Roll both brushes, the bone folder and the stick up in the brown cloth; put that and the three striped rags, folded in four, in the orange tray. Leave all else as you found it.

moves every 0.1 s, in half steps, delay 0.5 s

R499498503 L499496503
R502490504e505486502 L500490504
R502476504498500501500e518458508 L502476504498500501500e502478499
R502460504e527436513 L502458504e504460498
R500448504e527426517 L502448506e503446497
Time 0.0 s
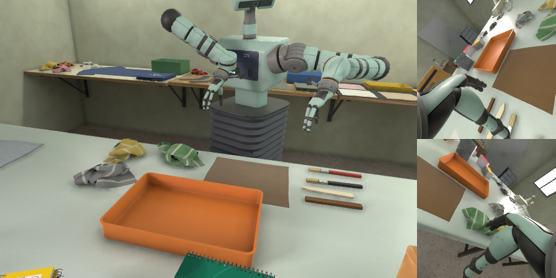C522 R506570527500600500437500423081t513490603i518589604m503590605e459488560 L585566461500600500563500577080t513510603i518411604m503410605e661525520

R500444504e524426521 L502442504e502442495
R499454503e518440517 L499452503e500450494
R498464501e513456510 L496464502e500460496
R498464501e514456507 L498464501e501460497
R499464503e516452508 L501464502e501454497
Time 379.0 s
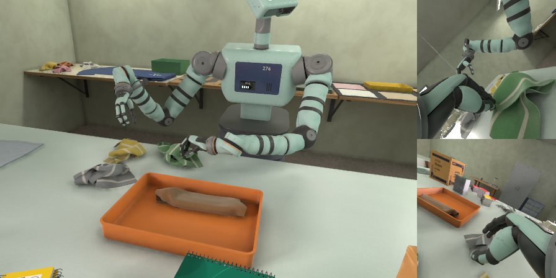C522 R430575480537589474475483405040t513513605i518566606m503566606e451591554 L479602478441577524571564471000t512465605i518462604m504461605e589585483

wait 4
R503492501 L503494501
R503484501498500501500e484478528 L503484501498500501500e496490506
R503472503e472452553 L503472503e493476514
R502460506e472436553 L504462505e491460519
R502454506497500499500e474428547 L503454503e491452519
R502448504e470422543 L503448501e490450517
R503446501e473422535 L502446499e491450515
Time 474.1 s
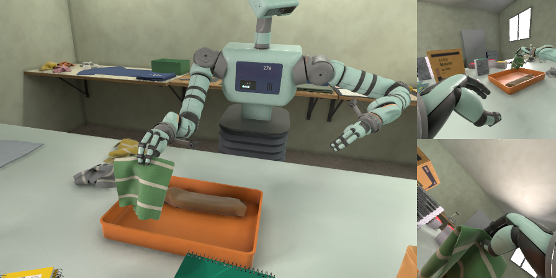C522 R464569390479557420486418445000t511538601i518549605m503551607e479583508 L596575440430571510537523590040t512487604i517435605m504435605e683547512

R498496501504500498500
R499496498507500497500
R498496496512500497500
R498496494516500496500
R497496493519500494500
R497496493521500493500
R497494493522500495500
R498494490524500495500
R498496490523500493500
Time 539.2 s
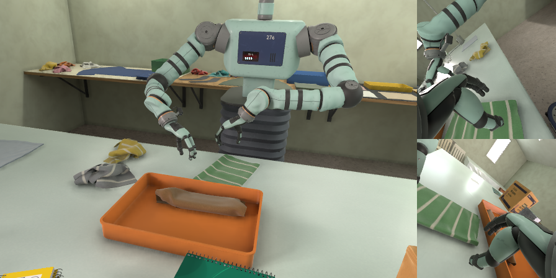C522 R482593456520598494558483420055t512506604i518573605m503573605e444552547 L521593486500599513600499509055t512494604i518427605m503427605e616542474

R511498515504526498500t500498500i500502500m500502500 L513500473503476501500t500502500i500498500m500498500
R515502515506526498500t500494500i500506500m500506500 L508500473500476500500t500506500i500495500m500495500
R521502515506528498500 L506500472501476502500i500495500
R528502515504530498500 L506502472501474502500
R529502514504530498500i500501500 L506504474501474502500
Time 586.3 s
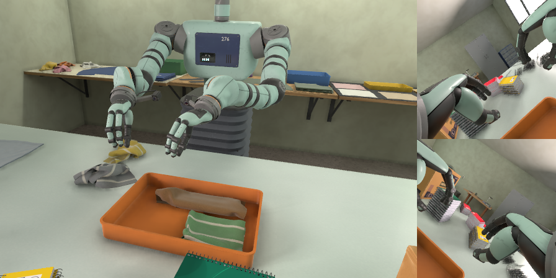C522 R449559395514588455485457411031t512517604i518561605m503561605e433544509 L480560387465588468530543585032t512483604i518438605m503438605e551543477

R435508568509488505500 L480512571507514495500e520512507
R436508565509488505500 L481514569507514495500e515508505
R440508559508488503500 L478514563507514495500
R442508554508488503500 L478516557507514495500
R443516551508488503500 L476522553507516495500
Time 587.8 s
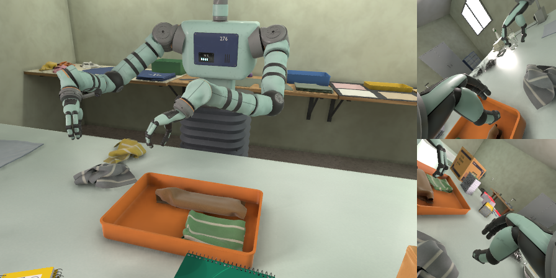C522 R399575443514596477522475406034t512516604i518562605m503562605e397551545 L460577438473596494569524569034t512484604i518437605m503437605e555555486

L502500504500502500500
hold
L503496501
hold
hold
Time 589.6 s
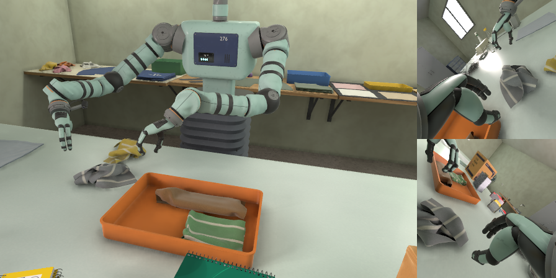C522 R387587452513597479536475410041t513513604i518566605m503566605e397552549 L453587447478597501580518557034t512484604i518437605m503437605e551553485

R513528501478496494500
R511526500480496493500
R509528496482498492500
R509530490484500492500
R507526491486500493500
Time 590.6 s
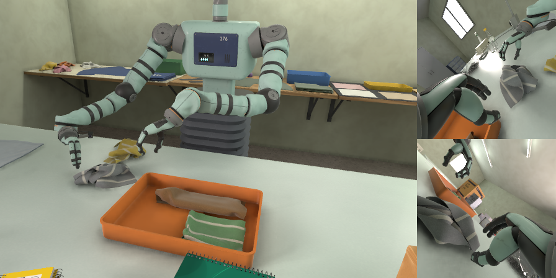C522 R393603449529578445537438431044t513511604i518567605m503567605e410563544 L453587448478597501580518557034t512484604i518437605m503437605e551553485

hold
R499498498
R498500494498502501500
R498498490
R500498489500500500500
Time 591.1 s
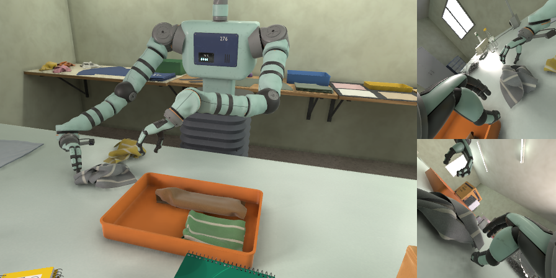C522 R394606448531574441535433434044t513511604i518567605m503567605e411561540 L453587448478597501580518557034t512484604i518437605m503437605e551553485

R505496487
R509494485
R513494484
R515494483
R514494488
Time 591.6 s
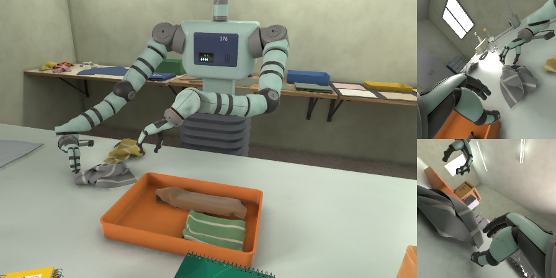C522 R393607446531574440534433434044t513511604i518567605m503567605e411559537 L453587447478597501580518557034t512484604i518437605m503437605e551553485

R512494493
hold
hold
R503494503
hold
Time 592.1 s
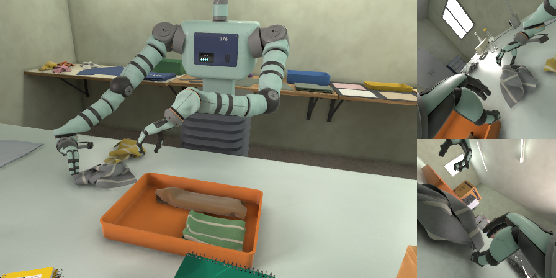C522 R395607442531574440534433434044t513511604i518567605m503567605e411553529 L453587447478597501580518557034t512484604i518437605m503437605e551553485

hold
hold
hold
Rt500506500i500495500m500495500
R503492503
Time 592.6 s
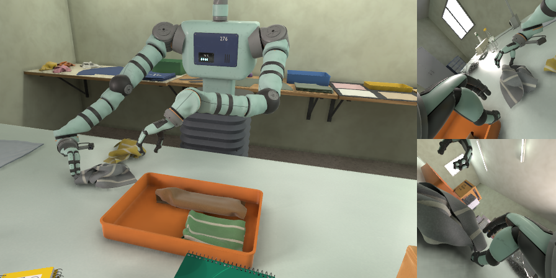C522 R396607440531574440534433434044t513511604i518567605m503567605e411551527 L453587448478597501580518557034t512484604i518437605m503437605e551553485

Ri500495500m500495500
R504492505t500504500i500495500m500495500
R504490505t500504500
Rt500504500i500497500m500499500
R503492503500500500500t501516496i499489497m500495498
R503492503t500501500i500498500m500499500
R504492505i500502501
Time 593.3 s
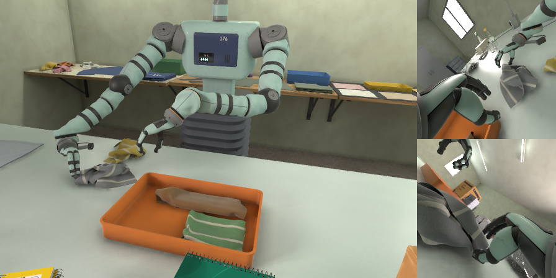C522 R395607440531574440534433434033t513516604i518562605m503562605e411551527 L453587447478597501580518557034t512484604i518437605m503437605e551553485

R504492505t500496502i500501501m500500501
Rt500502501i500496500m500493501
R502492506t500504500i500494500m500496500
Rt500506500i500495500m500495500
Rt500505500i500496500m500495500
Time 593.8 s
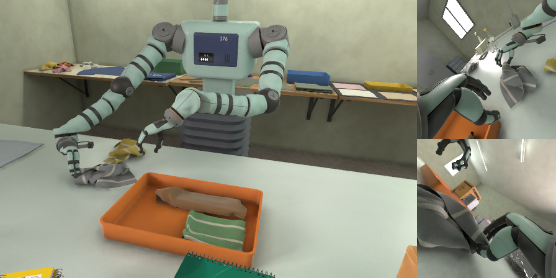C522 R395606440531574441534433434018t513525603i517554605m503557604e411554529 L453587447478597501580518557034t512484604i518437605m503437605e551553485

R502494504t500504500
R502494506t501513496i500490497m500495498
R502494506t503525489i499482493m501492496
R502494506t503525488i499482492m501491496
Rt502517492i499487494m500496498
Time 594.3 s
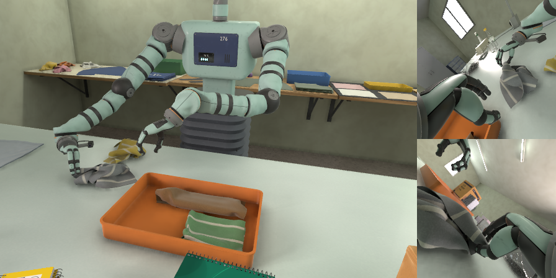C522 R395605441531574441534433434013t513527605i518551605m503552605e412555531 L453587448478597501580518557034t512484604i518437605m503437605e551553485

Rt502512495i500490496m500499500
Rt501508497i500492498m500501501
Rt501505498i499494498m500501501
Rt500503499i499496499m500501501
Rt500502500m500501501
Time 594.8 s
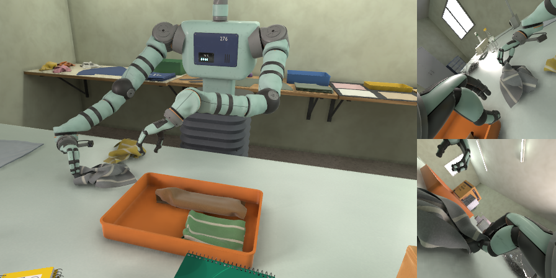C522 R395605441531574441534433434000t513535603i517545604m504543603e412556532 L453587448478597501580518557034t512484604i518437605m503437605e551553485

Rt501501500i500497499m500501501
Rt501501500i500498499
R503494503t501500500
R504492505i500499500m500501500
hold
hold
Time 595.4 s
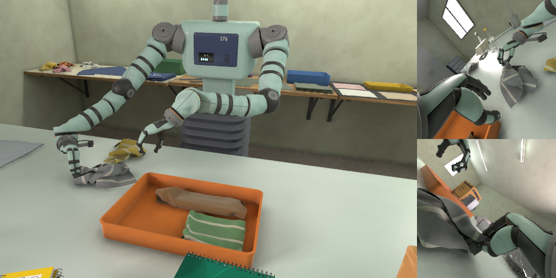C522 R395605441531574441534433434000t512533604i518545605m504545605e412556532 L453587447478597501580518557034t512484604i518437605m503437605e551553485

hold
Rt501508498i499494498m500498499
Rt503519492i499486494m500494497
Rt505530483i498479488m500490495
Rt505532481i496478487m500490495
Ri495482489
Rt507527483i497482489
Ri497481489
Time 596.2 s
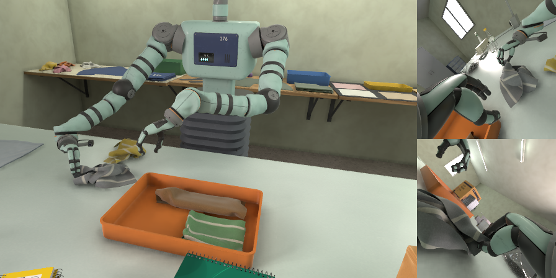C522 R395605442531574441534433434000t512533604i518544605m504546605e412557533 L453587447478597501580518557034t512484604i518437605m503437605e551553485

hold
Rm503490495
Rt508527483
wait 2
R505480502504500500500 L512494502501500502500
R508460503508498499500 L521490504503498503500
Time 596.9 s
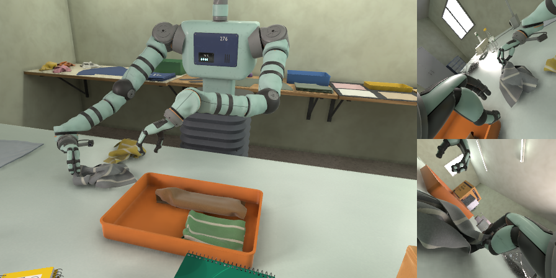C522 R395605442531574441534433434000t509540602i518539604m501544604e412557533 L453587447478597501580518557034t512484604i518437605m503437605e551553485

R512442508510498498500 L531484507506496504500
R515430509513498499500 L538484508507496506500
R518424508514498497500 L542484508507496506500
R518420508514498497500 L544484508509494505500
R521422509513498495500 L544484508509494507500
R521424509512500493500 L544486508509494507500
R519424509511500491500i498481489 L544486508509494505500
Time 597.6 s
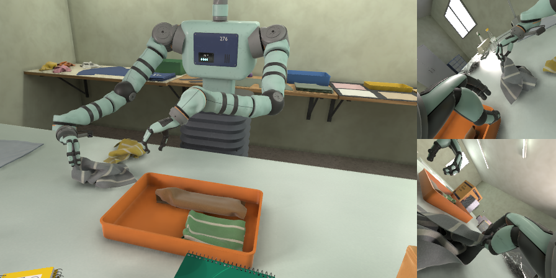C522 R396598442532577445534437431000t509540602i518539604m501544604e411560539 L457585448476597503579518559034t512484604i518437605m503437605e555554485

R521420509510500492500 L546486507510492504500
R523418508510500492500 L547486509511490506500
R523418510511502491500i498481488 L549486508512490508500
R526420511511502491500 L552488507514490507500
R528420510511502489500 L554488506514490507500
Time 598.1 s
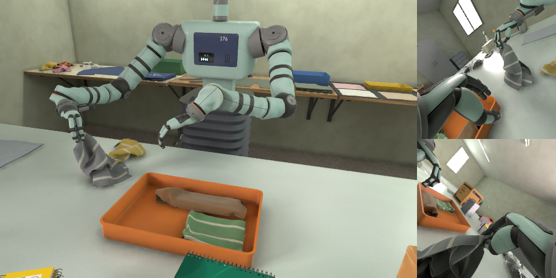C522 R401576445535583457532446422000t509540602i518539604m501544604e404559547 L469581450469595510574518565034t512484604i518437605m503437605e567557487

R531422511511502489500 L552490507514490507500
R533428512510504492500 L554492506512490508500
R535434512508506492500 L559494506513490510500
R539436512507506491500 L561498507513490512500
R549440514509506490500 L566500508514488514500
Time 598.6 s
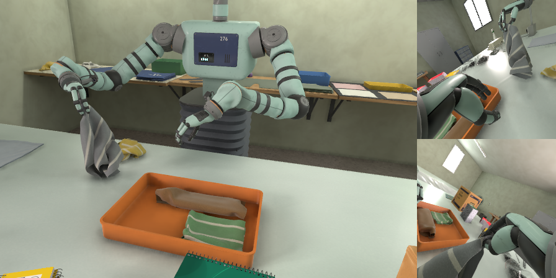C522 R408554447541584465527452417000t509540602i517538604m501544604e395551549 L482578452462591517566514574034t512484604i518437605m503437605e580559490

R555440514507508491500 L572500507516486513500
R563442515504510490500 L576498506515486515500
R567444516504510490500 L576500506516486517500
R570452517506510489500 L576500506515486515500
R571460516504510490500e502488478 L571500505513486516500e549492551
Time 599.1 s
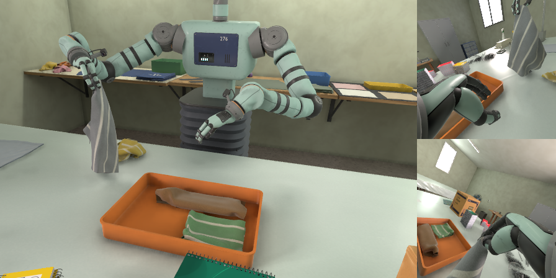C522 R418536450547583470519457412000t509540602i517538604m501544604e388541549 L498577454451584523557510582034t512484604i518437605m503437605e594559497

R570472517504510490500e507498475 L562500505510486513500e539494547
R570484517505508491500 L556500505509488511500e533490538
R572494518503506492500 L547500504508490510500e527488534
R575504519503506492500 L545502503505492507500e522490532
R577510520505506491500 L545502503505492507500
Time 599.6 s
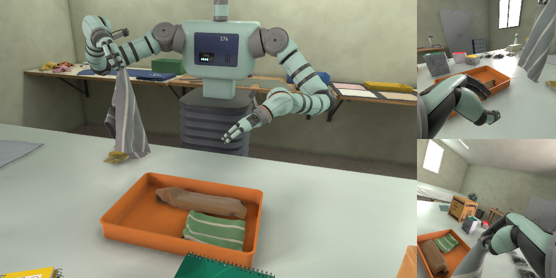C522 R436522454551580470507461408000t509540602i517538603m501544604e385533547 L518577455436572527544505590034t512484604i518437605m503437605e612557509

R582512520505504491500 L543504504505490507500
R582512520504504494500 L538504504503492507500
R579514519504504494500i498482489 L534504503502494506500
R570514517502504495500 L529504503504494505500
R560514514502504495500 L525504503503494503500
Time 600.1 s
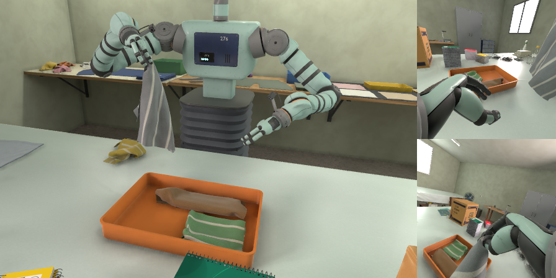C522 R456521458555578469497465407000t509540602i517538603m501544604e389534540 L532577456427564525534503594034t512484604i518437605m503437605e621554521

R547512513 L518502501501496502500
R531508511 L510500503501498502500
R514502507502500499500 L503498503
hold
R499498503 L499498503
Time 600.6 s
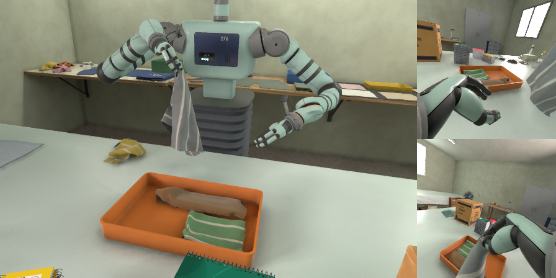C522 R477525463558575469491468406000t509540602i517538603m501544604e398539530 L542579456422558522527500596034t512484604i518437605m503437605e625552528

L499498503
hold
hold
R497498503
R494498502 L497496503
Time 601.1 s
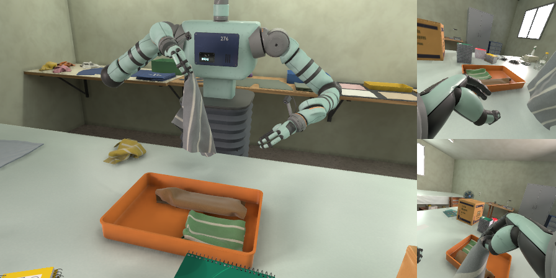C522 R483527464559575470490470405000t509540602i517538603m501544604e403542526 L544580456421557521525500597034t512484604i518437605m503437605e626552530

R494498502
hold
hold
R499498503500502500500
hold
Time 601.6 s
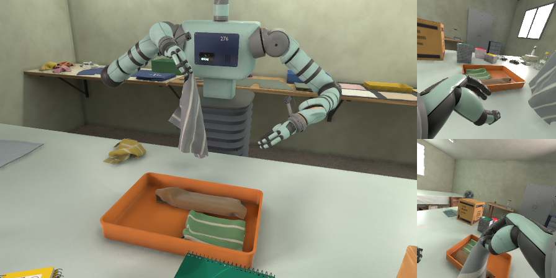C522 R483527464559575470490470405000t509540602i517538603m501544604e403542526 L544580456421557521525500597034t512484604i518437605m503437605e626552530

hold
hold
hold
hold
hold
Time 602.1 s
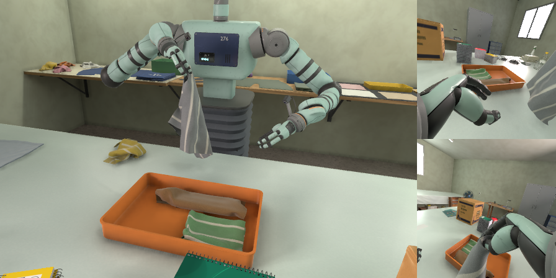C522 R483527464558575469489470405000t509540602i517538603m501544604e403542526 L544580456421557521525500597034t512484604i518437605m503437605e626552530

hold
hold
hold
hold
hold
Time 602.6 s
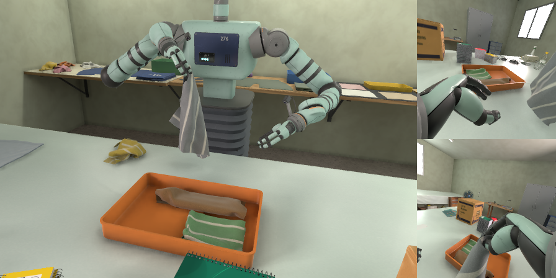C522 R483527464558575469489470405000t509540602i517538603m501544604e403542526 L544580456421557521525500597034t512484604i518437605m503437605e626552530

hold
hold
hold
hold
hold
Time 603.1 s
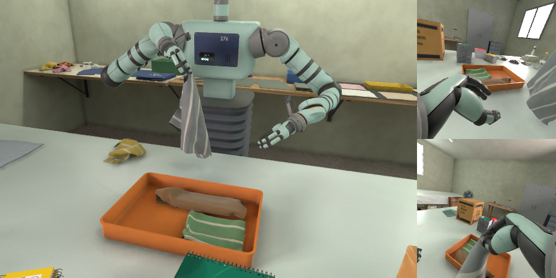C522 R483527464558575469489470405000t509540602i517538603m501544604e403542526 L544580456421557521525500597034t512484604i518437605m503437605e626552530

hold
hold
hold
hold
hold
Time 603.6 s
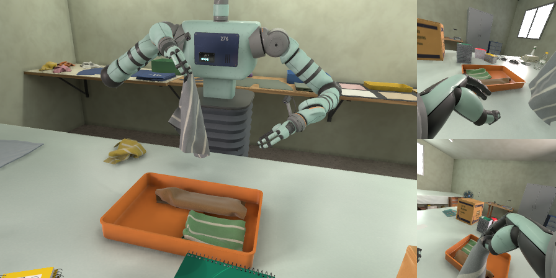C522 R483527464558575469489470405000t509540602i517538603m501544604e403542526 L544580456421557521525500597034t512484604i518437605m503437605e626552530

hold
hold
hold
hold
hold
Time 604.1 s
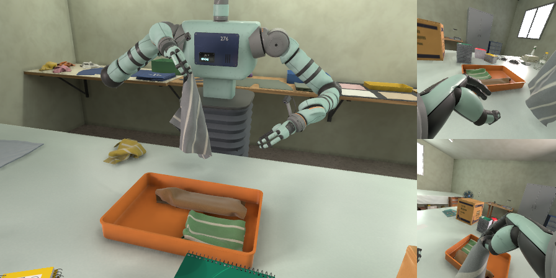C522 R483527464558575469489470405000t509540602i517538603m501544604e403542526 L544580456421557521525500597034t512484604i518437605m503437605e626552530

hold
hold
hold
hold
hold
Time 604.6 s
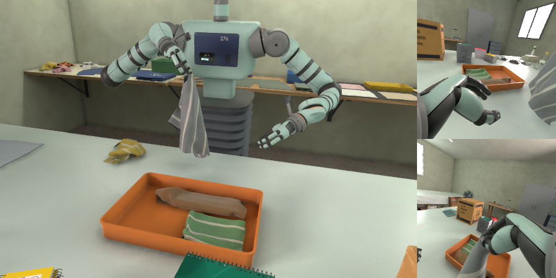C522 R483527464558575469489470405000t509540602i517538603m501544604e403542526 L544580456421557521525500597034t512484604i518437605m503437605e626552530

hold
hold
hold
hold
hold
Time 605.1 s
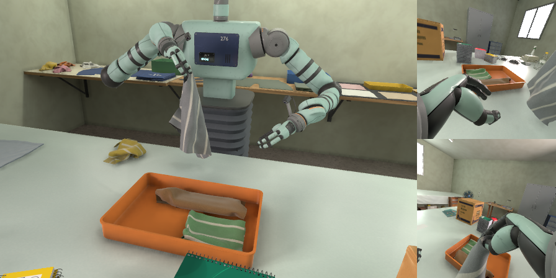C522 R483527464558575469489470405000t509540602i517538603m501544604e403542526 L544580456421557521525500597034t512484604i518437605m503437605e626552530

hold
hold
hold
hold
hold
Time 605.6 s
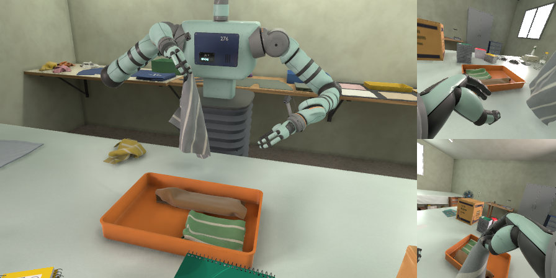C522 R483527464558575469489470405000t509540602i517538603m501544604e403542526 L544580456421557521525500597034t512484604i518437605m503437605e626552530

hold
hold
hold
hold
hold
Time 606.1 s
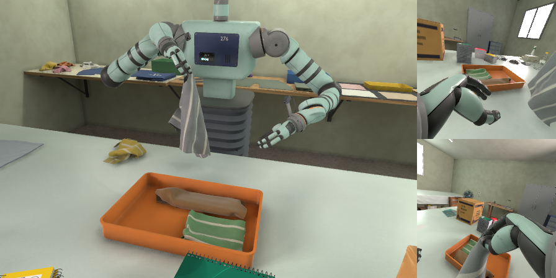C522 R483527464558575469489470405000t509540602i517538603m501544604e403542526 L544580456421557521525500597034t512484604i518437605m503437605e626552530

hold
hold
hold
hold
hold
